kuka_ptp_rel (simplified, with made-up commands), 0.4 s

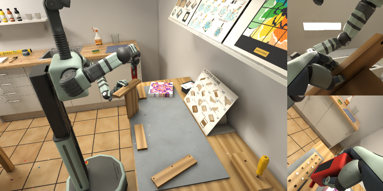R joints 109 -6 71 69 37 -25 -77, 483 179 236, -5 -1 -100, 16 99 -2, 35, tips 10 13 104, 17 60 105, 3 61 105, -11 61 103. L joints 38 35 76 104 -68 -36 -129, 369 -18 232, 47 -87 12, 6 -10 -99, 11, tips 13 -27 104, 20 -51 106, 4 -52 105, -11 -52 101. Torso joints 834. Base. Camera 185 -1081 816, 24 82 -53, 95 -32 -7

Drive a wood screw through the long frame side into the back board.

R: PTP_REL {A1 -1.07, A2 -0.01, A3 -0.57, A4 1.34, A5 -1.16, A6 2.61, A7 0.02}
R: GRIP(20.2)
L: GRIP(0.2)
